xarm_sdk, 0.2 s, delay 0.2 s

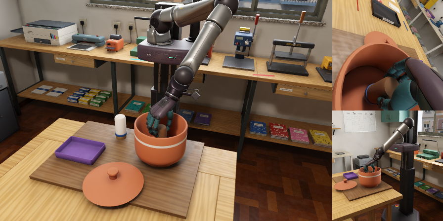R 508 141 142, 0 0 -100, 81 -59 0, 42, tips 16 19 124, 21 75 125, 4 77 125, -12 70 122, -28 72 109. Base. Camera 1334 357 717, -85 -21 -49, -26 97 4
arm.set_servo_cartesian([507.5, 141.2, 142.5, -179.9, 0.1, 53.8])
arm.set_gripper_position(370)
arm.move_thumb(15.7, 19.1, 124.1)
arm.move_index(21.3, 75.0, 125.4)
arm.move_middle(3.6, 76.8, 125.5)
arm.move_ring(-12.3, 70.5, 122.0)
arm.move_little(-27.8, 71.7, 109.5)
base.move(0.0, 0.0, 0.0)

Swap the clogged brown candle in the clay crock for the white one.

arm.set_servo_cartesian([507.0, 140.3, 142.5, -179.9, -0.1, 53.8])
arm.set_gripper_position(416)
arm.move_thumb(15.8, 15.7, 124.1)
arm.move_index(21.4, 78.8, 125.3)
arm.move_middle(3.6, 80.4, 125.5)
arm.move_ring(-12.3, 74.5, 122.0)
arm.move_little(-27.8, 75.7, 109.5)
base.move(0.0, -0.2, 0.0)
